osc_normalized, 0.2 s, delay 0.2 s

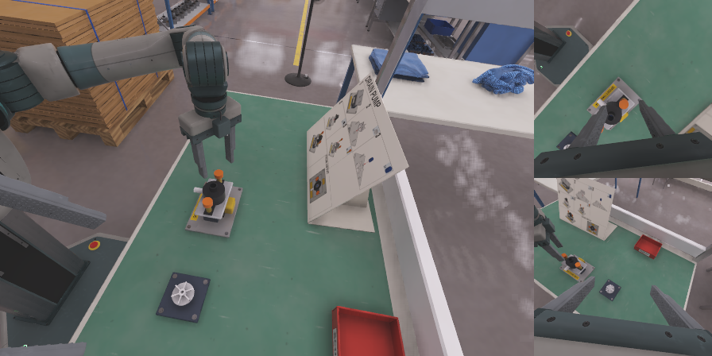R 527 -127 318, 54 25 -80, 42 -91 0, 128. L 554 229 134, 0 1 -100, 60 80 1, 73. Base. Camera 714 -188 590, -4 66 -75, 98 16 8

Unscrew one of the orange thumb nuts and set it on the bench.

[0.000, 0.000, 0.000, 0.000, 0.000, 0.000, -1.00, 0.000, 0.000, -0.041, 0.000, 0.000, 0.000, 0.39, 0.000, 0.000, 0.000]
